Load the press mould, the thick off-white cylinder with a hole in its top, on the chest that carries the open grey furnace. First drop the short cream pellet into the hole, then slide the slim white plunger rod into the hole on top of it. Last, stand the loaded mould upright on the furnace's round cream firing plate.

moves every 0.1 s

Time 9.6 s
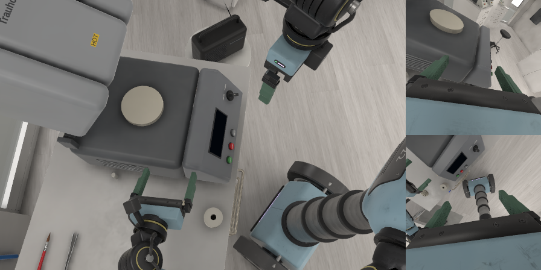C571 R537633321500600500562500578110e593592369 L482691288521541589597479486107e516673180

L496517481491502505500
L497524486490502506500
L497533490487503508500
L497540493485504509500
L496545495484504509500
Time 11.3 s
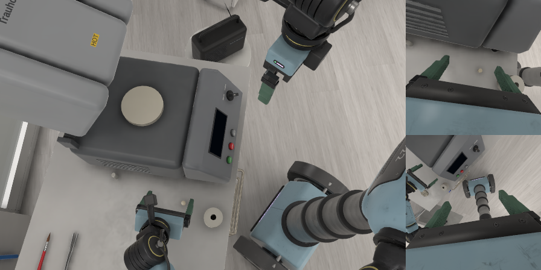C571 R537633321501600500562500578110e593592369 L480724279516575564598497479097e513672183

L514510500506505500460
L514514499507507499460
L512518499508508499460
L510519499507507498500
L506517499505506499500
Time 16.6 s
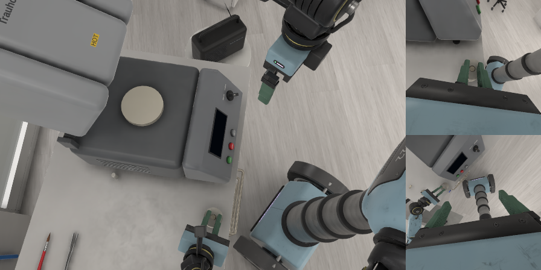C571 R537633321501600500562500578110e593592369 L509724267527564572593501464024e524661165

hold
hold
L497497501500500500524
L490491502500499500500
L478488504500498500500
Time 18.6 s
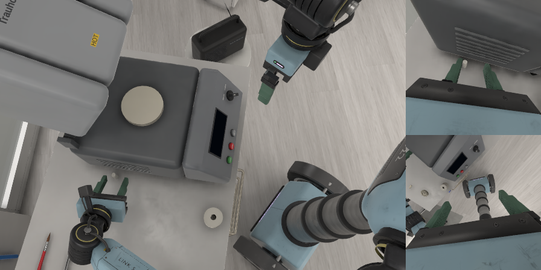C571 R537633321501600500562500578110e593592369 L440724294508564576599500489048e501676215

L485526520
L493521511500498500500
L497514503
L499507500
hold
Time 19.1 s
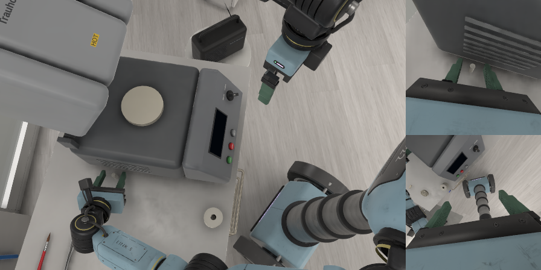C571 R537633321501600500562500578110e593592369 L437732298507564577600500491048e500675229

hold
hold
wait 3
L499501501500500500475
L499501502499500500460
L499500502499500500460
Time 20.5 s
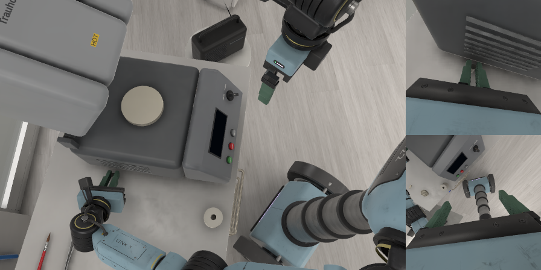C571 R537633321501600500562500578110e593592369 L437732298507564576600500491011e499674230

L504493498
L511487495500501500500
L522484489500502500500
L532484486501503500500
L540484484501505500500
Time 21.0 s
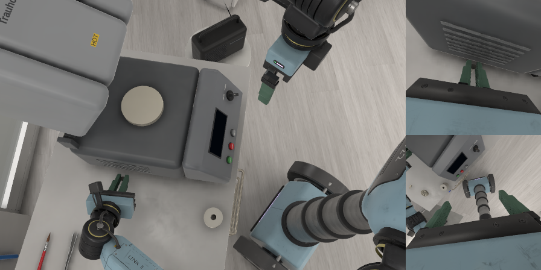C571 R537633321501600500562500578110e593592369 L448726293508565576599500489011e503679213

L545485483500506499500e517503453
L546486482500506499500
L546486482501506500500
L546486482501507500500
L546487482500507499500
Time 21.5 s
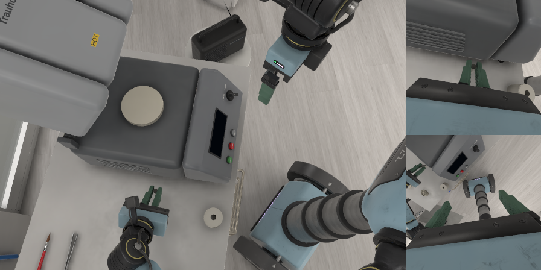C571 R537633321501600500562500578110e593592369 L472718283517565574598500478011e512676189

L545489481500506499500
L546490481501506500500
L547492481501506500500
L546495481500506500500
L543498482500505500500
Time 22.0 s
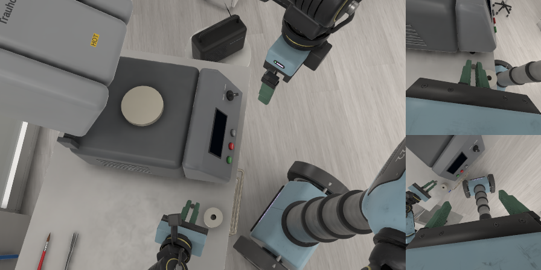C571 R537633321501600500562500578110e593592369 L495714273523564573595500469011e518662170

L539501484500504499500
L530504488500503499500
L519506492500502500500
L509504496
hold
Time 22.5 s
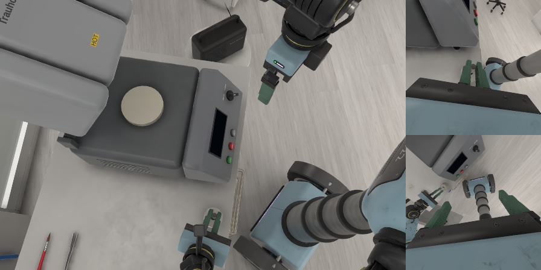C571 R537633321501600500562500578110e593592369 L509715268527564572594500465011e521652164

hold
hold
L500501500
hold
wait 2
L499504499
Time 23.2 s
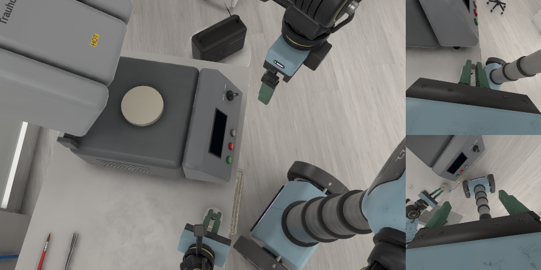C571 R537633321501600500562500578110e593592369 L509716268527564572594500465011e521652164

L499507499
L499507500
L500506500
L500506500
L500506500
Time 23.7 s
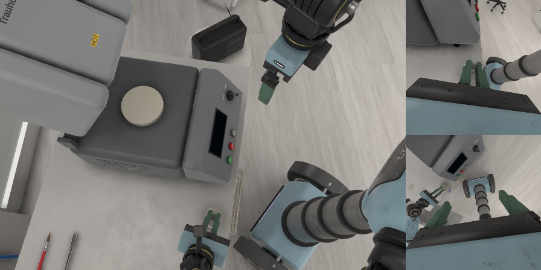C571 R537633321501600500562500578110e593592369 L509719267527564572594500465011e522656165

L500507499
L500508500
L500508500
L500508500
L500505500
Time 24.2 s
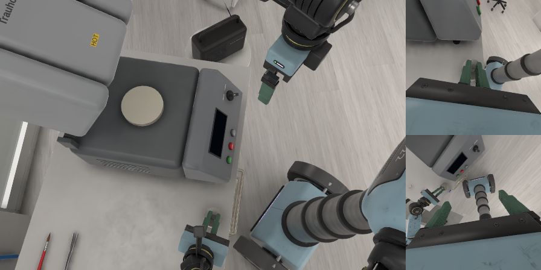C571 R537633321501600500562500578110e593592369 L509724267527564572594500465011e523660165

hold
hold
L500500500500500500540
L500500500500500500540
L500500500500500500540
L500500500500500500535
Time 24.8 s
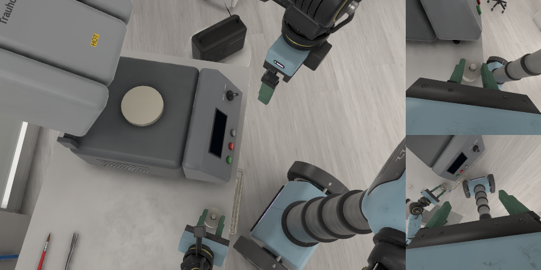C571 R537633321501600500562500578110e593592369 L509724267527564572594500465037e523660165

hold
hold
hold
hold
L500503501501501499520
L501507504504502498500
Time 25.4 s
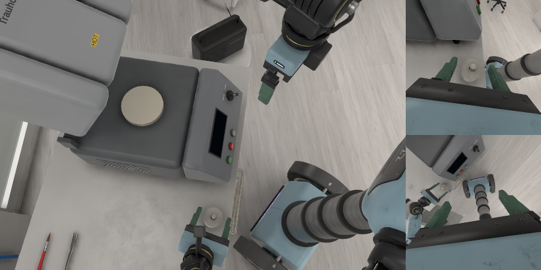C571 R537633321501600500562500578110e593592369 L509724268528564572593500464079e524661166

L502512505508503497500
L502517503511503495500
L502518501512503494500
L501517501511503495500
L500513501507503497500
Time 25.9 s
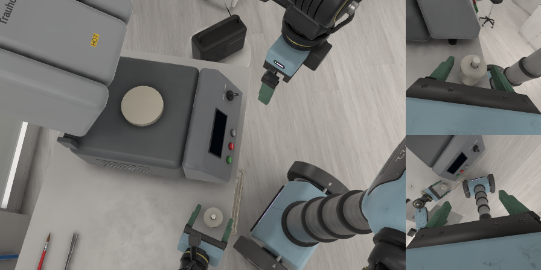C571 R537633321501600500562500578110e593592369 L509732269537546581591499459084e532678171

L500506500503501499500
hold
hold
hold
hold
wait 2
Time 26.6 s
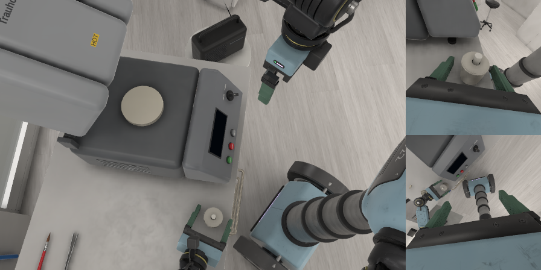C571 R537633321501600500562500578110e593592369 L509734269538544582591499458084e533680172

L501499501500500500479
L500499501500500500460
L500499500500500500460
L500500500500500500460
L500500500500500500460
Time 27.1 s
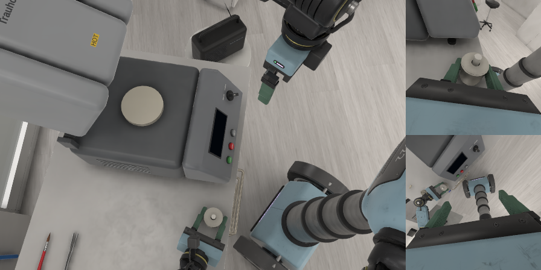C571 R537633321501600500562500578110e593592369 L510733269538544582591499458052e533680172

L500500500500500500490
L500500500500500500490
L500500500500500500490
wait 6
L499490502
L498479503
L496465507
L494456510
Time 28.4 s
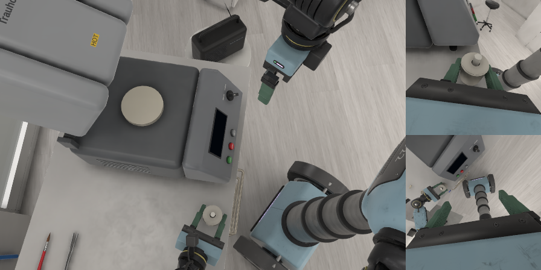C571 R537633321501600500562500578110e593592369 L509725271538544581591499458051e530676170

L493451512
L491450513
L491449514
L491449514
L490450515501495500500
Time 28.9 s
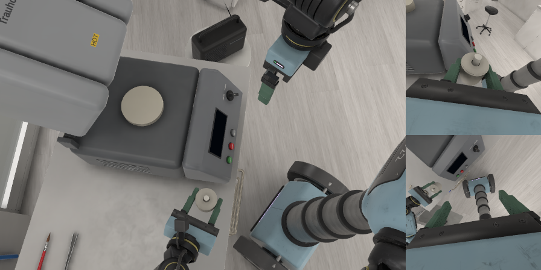C571 R537633321501600500562500578110e593592369 L504698278538544581591499458051e521664169

L489452516501490500500
L486457519501487500500
L483466523501485500500
L478481529501484499500
L474493534501483499500
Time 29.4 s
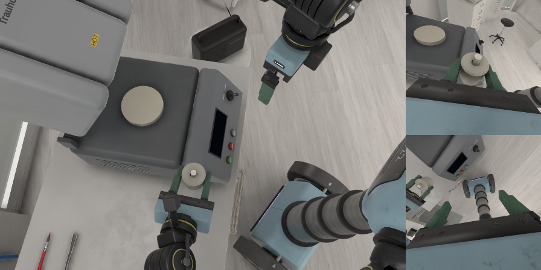C571 R537633321501600500562500578110e593592369 L497679288520544588598499478051e513654172

L472499537501482500500
L473501537500481500500e487528532
L472502538500481500500
L471503539500482500500
L471503539500483500500
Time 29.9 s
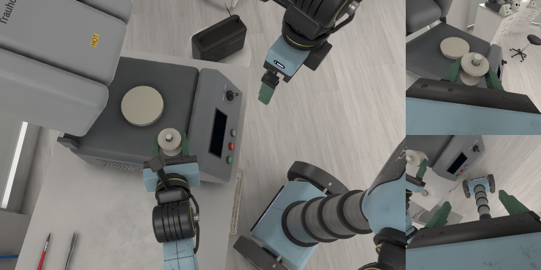C571 R537633321501600500562499578110e593592369 L481679310488544589599499514051e506669190

L472503537500485500500
L478503530500489500500
L486502521500493500500
L493501510500496500500
hold
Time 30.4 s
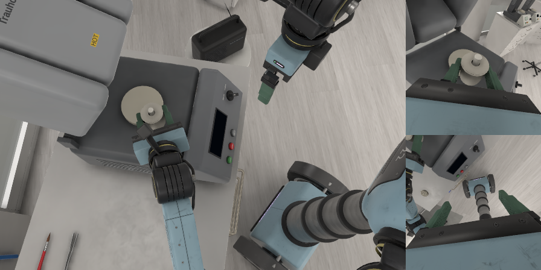C571 R537633321501600500562500578110e593592369 L471680324472544585595499532051e505679208

L500501500
hold
hold
hold
hold
L495500506500498500500
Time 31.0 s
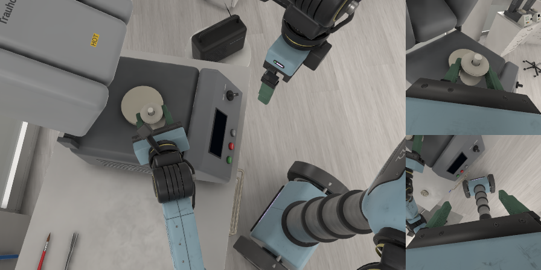C571 R537633321501600500562500578110e593592369 L471680324472544585595499532051e505679208

L490501513500496500500
L486503520500493500500
L484504523500491500500
L485504521500492500500
L488506516500493500500
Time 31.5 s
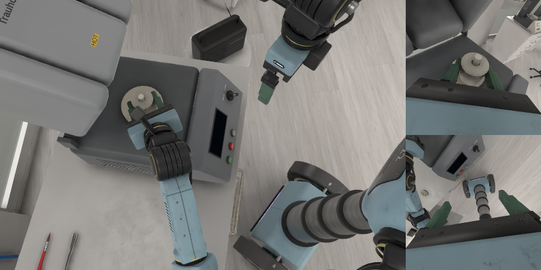C571 R537633321501600500562500578110e593592369 L463682334462544581590499543051e505683222

L491508511500495501500
L493510509500496501500
L496510506
L498510503
L499508500
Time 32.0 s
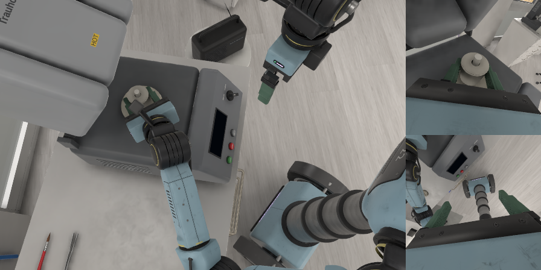C571 R537633321501600500562500578110e593592369 L460688339457544579587500549051e507685228

L500505500
hold
L501502500
hold
hold
L500502500500500499521
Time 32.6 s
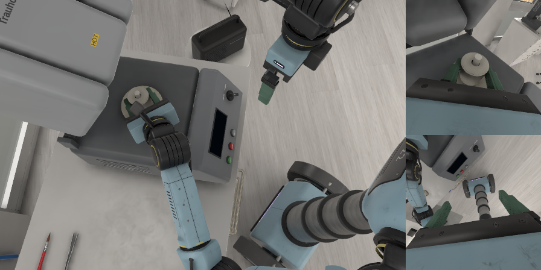C571 R537633321501600500562500578110e593592369 L460689339457544579587500548054e508686228

hold
hold
hold
L503498496500500500514
L506494490
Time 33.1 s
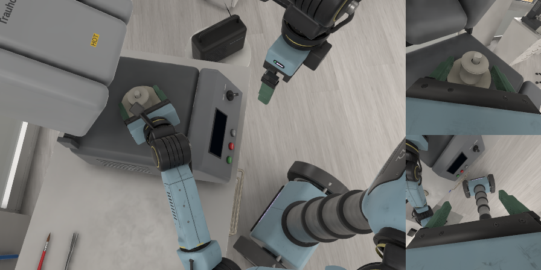C571 R537633321501600500562500578110e593592369 L461688337457544579588499548086e508686227

L511489481
L515486472
L518484467
L519484466e501494465
L518487471e501493469
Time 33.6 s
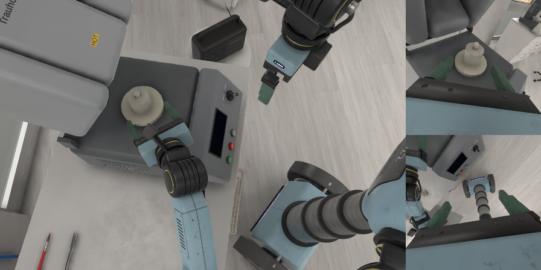C571 R537633321501600500562500578110e593592369 L469681322457544579587499549086e508685213

L513491478
L507495487
L503497495
L501500499
hold
